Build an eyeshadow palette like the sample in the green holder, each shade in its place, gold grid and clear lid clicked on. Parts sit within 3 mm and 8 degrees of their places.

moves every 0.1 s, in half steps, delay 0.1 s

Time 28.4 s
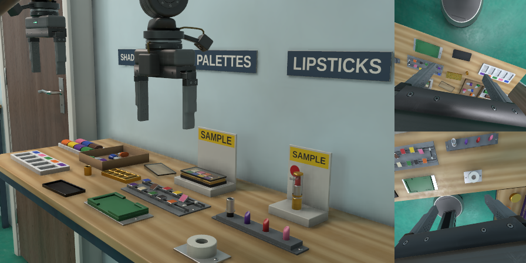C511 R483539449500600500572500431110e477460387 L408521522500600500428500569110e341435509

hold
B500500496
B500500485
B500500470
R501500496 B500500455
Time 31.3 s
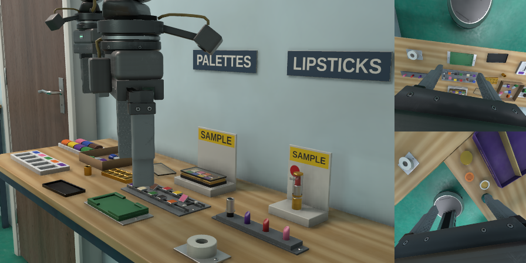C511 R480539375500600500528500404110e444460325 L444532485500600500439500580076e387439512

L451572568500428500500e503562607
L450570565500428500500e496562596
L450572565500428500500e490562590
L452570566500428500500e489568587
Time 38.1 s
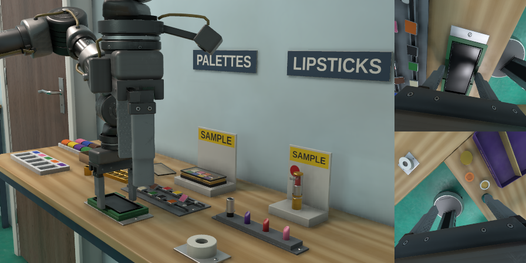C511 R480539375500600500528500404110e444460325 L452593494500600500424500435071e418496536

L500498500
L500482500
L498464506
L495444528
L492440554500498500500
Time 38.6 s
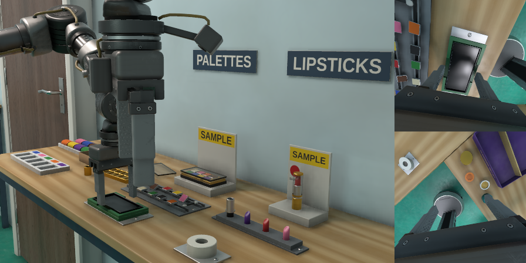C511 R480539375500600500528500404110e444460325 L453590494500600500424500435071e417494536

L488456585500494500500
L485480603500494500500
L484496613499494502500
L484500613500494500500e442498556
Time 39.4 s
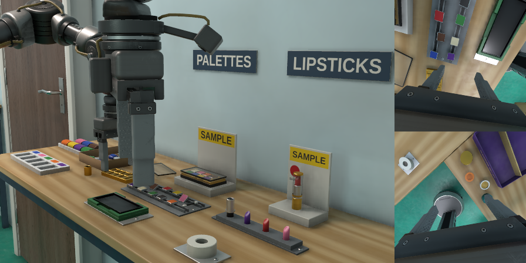C511 R480539375500600500528500404110e444460325 L447581531500600499428500431071e396489557

L484504613
L485508605500496500500
L488526576
L494540542
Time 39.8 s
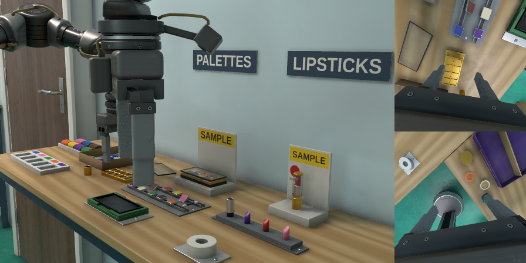C511 R480539375500600500528500404110e444460325 L444582553500600500430500429071e388491563

L497534514
hold
L501502498
hold
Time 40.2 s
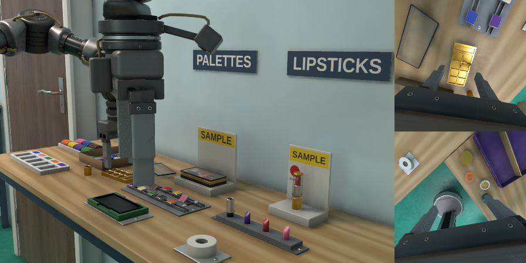C511 R480539375500600500528500404110e444460325 L443588559500600500430500428071e387495565

L500500500500498500500
hold
hold
L501516498
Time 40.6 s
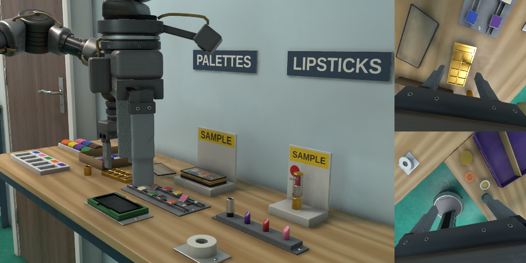C511 R480539375500600500528500404110e444460325 L443588559500600500431500428071e387495565

L503532499
L502538501
L504530501e505526504
hold
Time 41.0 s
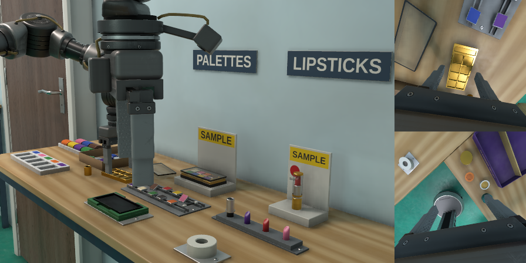C511 R480539375500600500528500404110e444460325 L444593558500600500431500428071e388498565

L498506499
hold
hold
hold
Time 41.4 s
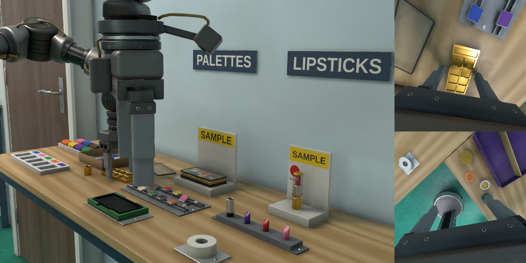C511 R480539375500600500528500404110e444460325 L444595558500600500431500428071e388500566

L500500500500500500475
hold
hold
hold
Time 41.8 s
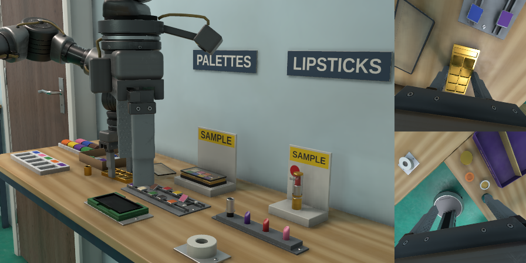C511 R480539375500600500528500404110e444460325 L444595558500600500431500428053e388500566

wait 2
L500490500500500500490
L500472500
L501454490500502500500
L504442472500504500500
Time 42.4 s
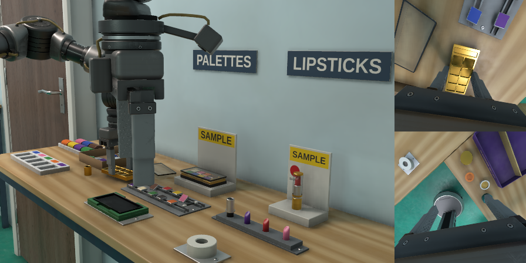C511 R480539375500600500528500404110e444460325 L444592558500600500431500428052e388499566

L507452443500504500500
L511472413500504500500
L515492395500506500500
L516500387
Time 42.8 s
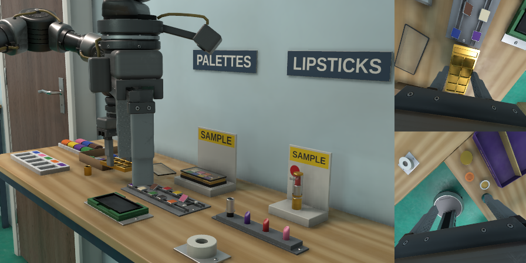C511 R480539375500600500528500404110e444460325 L445584546500600500429500430052e390494563

L516500387500504500500e552494459
L514500386499504502500e554490453
L514500386500506500500e556492448
L514500386500506500500e558496444
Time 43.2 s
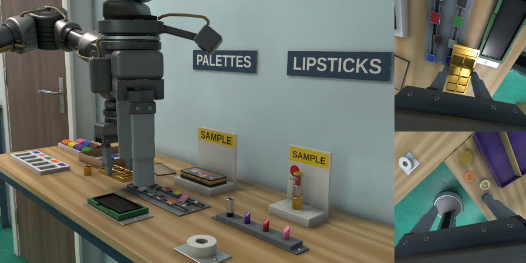C511 R480539375500600500528500404110e444460325 L449584524500600500427500432052e400493555

L514500386500506500500e556498441
L516500387e557496435
L513508401498504499500
L509520431
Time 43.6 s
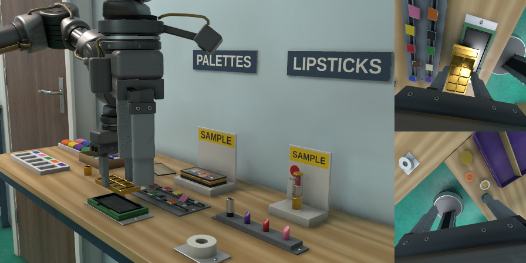C511 R480539375500600500528500404110e444460325 L452584501500600501424500434052e411492543

L505524461
hold
L499504497
hold
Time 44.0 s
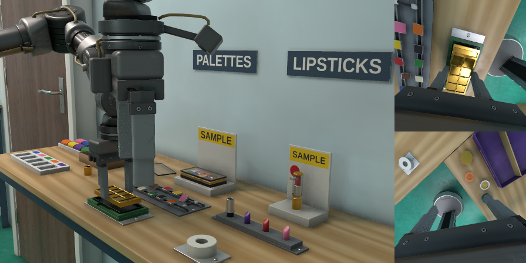C511 R480539375500600500528500404110e444460325 L453588494500600500424500435052e417494537

hold
L500506500
L500514500
L499518502
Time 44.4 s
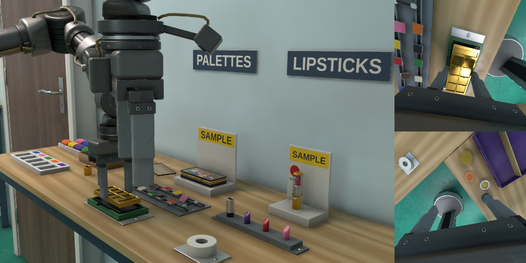C511 R480539375500600500528500404110e444460325 L452589494500600500424500435052e416495537

L500514500
L500508500
hold
hold
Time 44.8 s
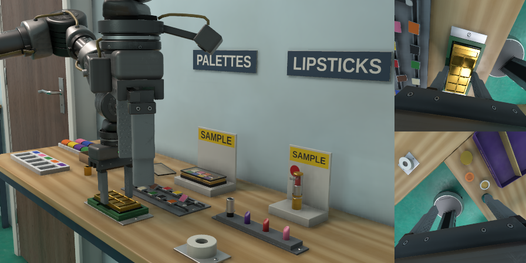C511 R480539375500600500528500404110e444460325 L452591494500600500424500435052e417497537

hold
L500506500
L500514500
L498518499
L498524499
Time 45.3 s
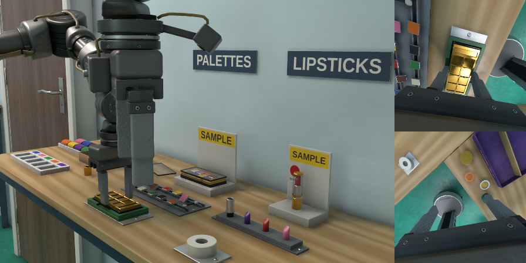C511 R480539375500600500528500404110e444460325 L452591494500600500424500435052e417497537

L500528500
L499532502
hold
L499528502
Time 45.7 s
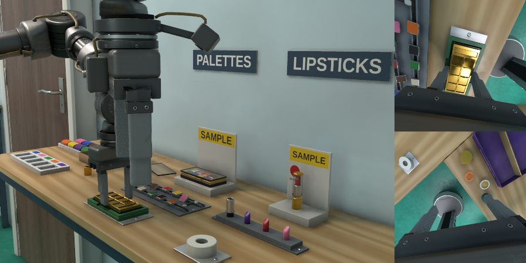C511 R479539375500600500528500404110e444460325 L452592494500600500424500435052e417498537

L499520502
L499510502
L499504502
L499502502
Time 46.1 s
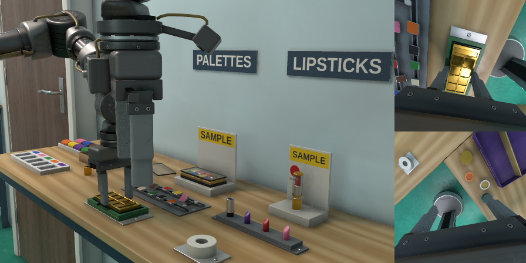C511 R480539375500600500528500404110e444460325 L452592494500600500424500435052e417497537

L500500500
hold
L500500500
hold
hold
L500500500500500500512
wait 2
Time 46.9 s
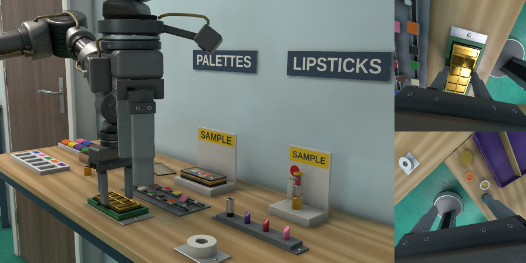C511 R480539375500600500528500404110e444460325 L452592494500600500424500435052e417497537

hold
hold
hold
L500490500500498500500
L504470499500494500500
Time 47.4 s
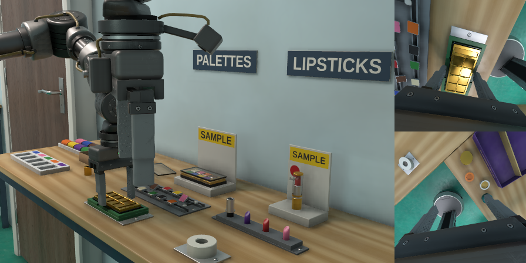C511 R480539375500600500528500404110e444460325 L452592494500600500424500435064e417497537

L515460501500482500500
L529464502500464500500
L546478501500446500500
L557490501500434500500e521494465
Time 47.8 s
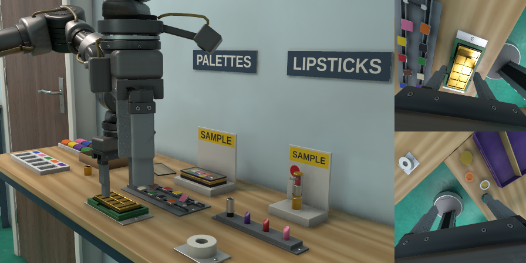C511 R480539375500600500528500404110e444460325 L455586494500600500432500426064e417494536

L563500501500426500500e524490455
L569500503500424500500
L571500502500424500500
L571500502500426500500
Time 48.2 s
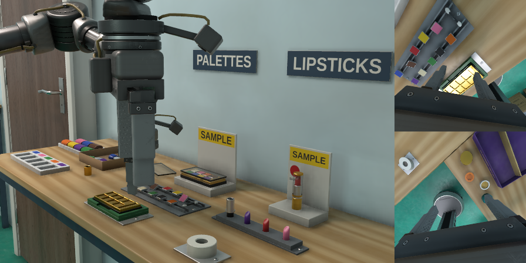C511 R480539375500600500528500404110e444460325 L467584494500600500474500403064e421493529

L573500502500424500500e529512440
L573500502503424499500e531512430
L571498502503424499500
L566500500501426498500
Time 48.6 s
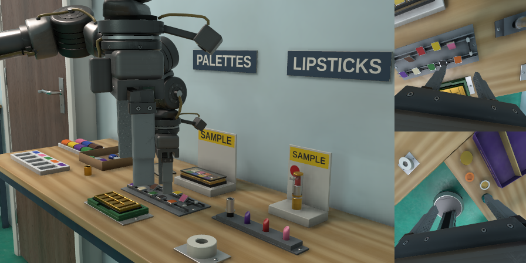C511 R480539375500600500528500404110e444460325 L482584495499600500526500403064e427497517

L556508503501438498500
L539524503500462500500
L523526502501482498500
L511516500
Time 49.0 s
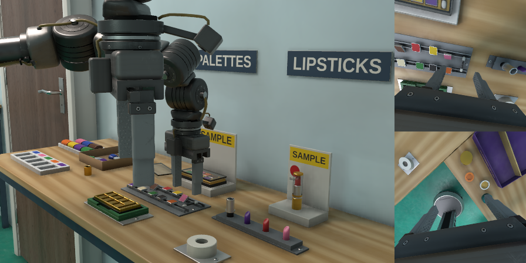C511 R480539375500600500528500404110e444460325 L493586495499600500563500422064e433504503

L504504501
hold
hold
L500500500500500500460
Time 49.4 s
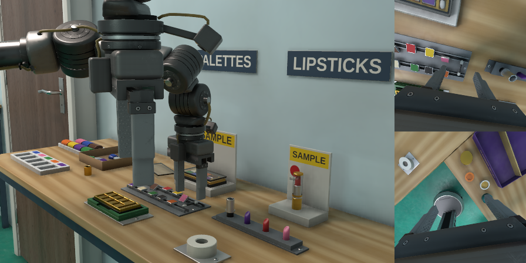C511 R480539375500600500528500404110e444460325 L494588495500600500565500424064e433506501

L500500500500500500460
L500500500500500500460
L500500500500500500461
hold
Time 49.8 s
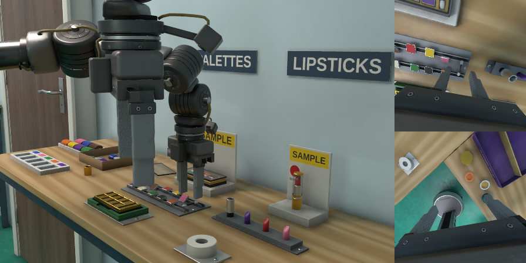C511 R480539375500600500528500404110e444460325 L494588495500600500565500424036e433506501

hold
L498502499
L500514500
L499526502
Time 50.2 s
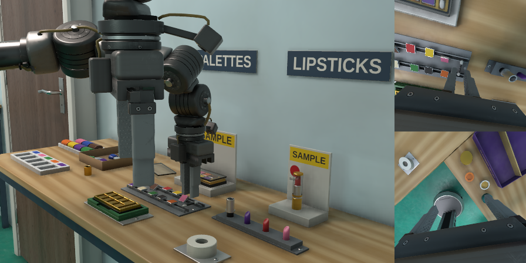C511 R480539375500600500528500404110e444460325 L494589495500600500565500424018e433507501

L499530502
L499522502500498500500
L500512500
hold
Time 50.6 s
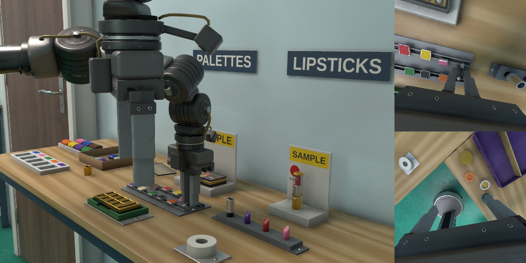C511 R480539375500600500528500404110e444460325 L494594495500600500565500424018e433510501

hold
hold
L500500500500500500482
hold
hold
